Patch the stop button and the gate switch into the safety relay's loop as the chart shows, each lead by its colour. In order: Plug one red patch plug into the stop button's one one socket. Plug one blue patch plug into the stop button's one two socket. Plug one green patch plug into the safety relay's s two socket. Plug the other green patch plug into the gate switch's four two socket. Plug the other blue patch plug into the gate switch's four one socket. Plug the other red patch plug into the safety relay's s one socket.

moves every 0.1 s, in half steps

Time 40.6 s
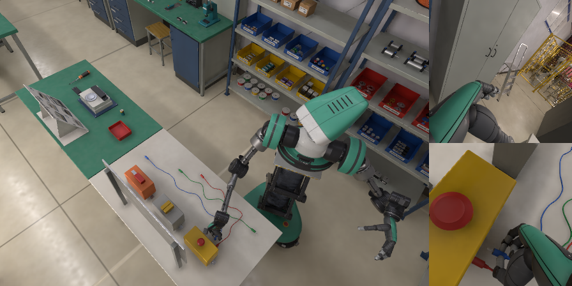C554 R523882361530581450444557560000t517536605i519556607m506545563r490542556l478542551e552837448 L671768327413540472466492594096t515512623i521394624m504394625r487393622l472396602e740820394

R521502524494500504500e501520540
R519502524490500511500
R518504521487500514500
R514506513485502514500
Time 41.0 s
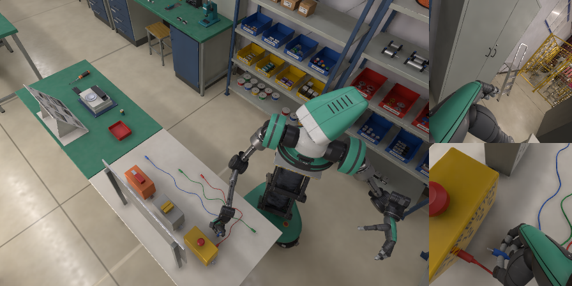C554 R527882365523579444439557555000t517536605i519556607m506545563r490542556l478542551e553842457 L671768327413540472466492594096t515512623i521394624m504394625r487393622l472396602e740820394

R508504507488502509500
hold
hold
hold
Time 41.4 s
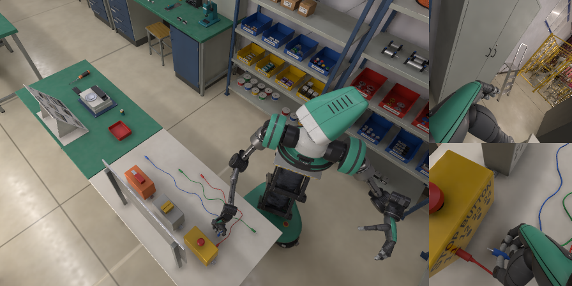C554 R527883365521578441438557554000t517536605i519556607m506545563r490542556l478542551e554844461 L671768327413540472466492594096t515512623i521394624m504394625r487393622l472396602e740820394

R490500492504500495500t503516492i503484489r500501499
R479498486510502491500
R472498482513504488500
R471498479513504488500
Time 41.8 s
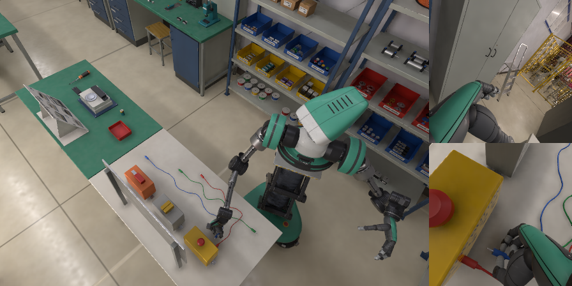C554 R523883363525580446443558559000t517535605i519556607m506545563r490543556l478542551e553841455 L671768327413540472466492594096t515512623i521394624m504394625r487393622l472396602e740820394

R475498481510504489500
R481498487510504491500
R489498494
hold
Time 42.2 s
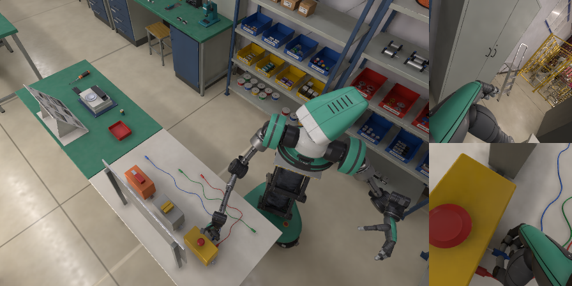C554 R520883360529581449448557563000t517535605i519556607m506545563r490543555l478542551e552836447 L671768327413540472466492594096t515512623i521394624m504394625r487393622l472396602e740820394

hold
hold
R498498499
R497498497499502502500
R496498494
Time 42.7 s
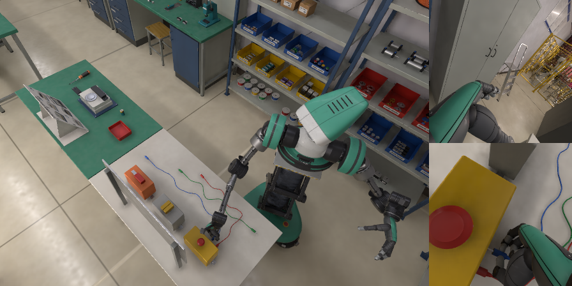C554 R519883360528581449448557563000t517535605i519556607m506545563r490543555l478542551e552836446 L671768327413540472466492594096t515512623i521394624m504394625r487393622l472396602e740820394

R494498494
R494498494
R494498494
R492498493
